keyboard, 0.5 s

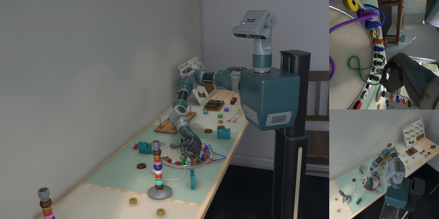R 61 654 1280, -35 66 -67, 89 1 -46, 0, tips 18 40 106, 19 51 108, 7 45 63, -10 44 56, -22 42 50. Base. Camera 699, -2 32 95, 100 6 0

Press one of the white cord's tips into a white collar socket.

> f9
